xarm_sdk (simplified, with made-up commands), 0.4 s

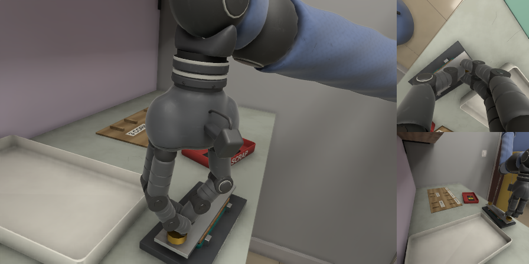R 877 40 83, 0 0 -100, 97 24 0, 0, tips 0 -7 175, 15 5 177, -15 5 177. Base. Camera 919 308 318, -16 -91 -39, -99 13 11
arm.set_servo_cartesian([877.1, 39.7, 83.5, 179.9, 0.2, 103.9])
arm.set_gripper_position(0)
arm.move_thumb(0.0, -7.1, 174.7)
arm.move_index(15.2, 4.8, 177.0)
arm.move_middle(-15.2, 5.3, 177.2)
base.move(0.0, 0.0, 0.0)

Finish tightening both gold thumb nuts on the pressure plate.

arm.set_servo_cartesian([879.3, 41.1, 83.2, 179.7, -0.1, 113.4])
arm.move_thumb(0.0, -7.5, 174.9)
arm.move_index(15.2, 5.2, 177.1)
arm.move_middle(-15.2, 5.5, 177.2)
